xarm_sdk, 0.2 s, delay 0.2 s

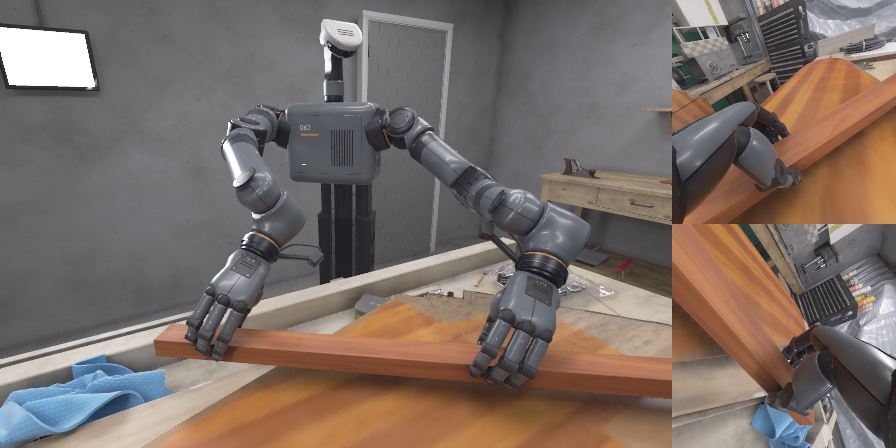R 768 33 79, 24 -36 -90, 97 15 20, 42, tips 17 16 124, 26 73 125, 6 75 125, -15 72 121. L 712 409 83, 16 -39 -91, -98 6 -19, 43, tips 17 -14 124, 26 -75 125, 6 -71 124, -14 -66 121. Camera 1146 329 405, -91 -27 -30, -28 96 -1
right.set_servo_cartesian([767.7, 33.2, 79.1, 167.3, 22.7, 93.8])
right.set_gripper_position(371)
right.move_thumb(17.0, 15.7, 123.6)
right.move_index(25.9, 73.1, 124.8)
right.move_middle(5.6, 75.0, 124.7)
right.move_ring(-14.9, 72.4, 120.7)
left.set_servo_cartesian([712.2, 409.5, 82.8, -167.9, -22.1, -97.9])
left.set_gripper_position(378)
left.move_thumb(16.8, -13.9, 123.7)
left.move_index(26.1, -75.3, 125.1)
left.move_middle(5.6, -70.9, 124.4)
left.move_ring(-14.3, -66.5, 121.2)

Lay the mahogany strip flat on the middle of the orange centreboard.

right.set_servo_cartesian([766.4, 32.9, 76.1, 167.4, 22.5, 94.0])
right.set_gripper_position(237)
right.move_thumb(20.1, 42.6, 117.6)
right.move_index(24.9, 59.1, 121.7)
right.move_middle(5.6, 66.4, 121.9)
right.move_ring(-14.9, 71.0, 120.7)
left.set_servo_cartesian([710.7, 409.0, 80.4, -167.9, -21.9, -98.0])
left.set_gripper_position(244)
left.move_thumb(18.9, -43.9, 116.7)
left.move_index(25.1, -56.2, 121.0)
left.move_middle(5.6, -62.9, 121.4)
left.move_ring(-14.3, -64.3, 120.1)
